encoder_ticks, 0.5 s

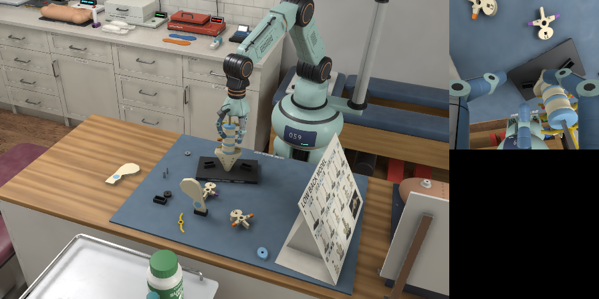R joints 18 29 82 5 61 113, 551 -162 244, 8 3 -100, -69 -72 -8, 54, tips 0 -34 147, 31 18 147, -31 18 147. Torso joints 321. Base. Camera 1747 229 1054, -77 -28 -57, -36 93 3
2253,2373,2985,2104,2747,3339,54,0,-34,147,31,18,147,-31,18,147,321,0,0,2048

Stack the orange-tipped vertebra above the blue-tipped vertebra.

2164,2617,2690,2076,2823,2984,49,0,-33,147,28,17,147,-28,16,146,321,0,0,2048
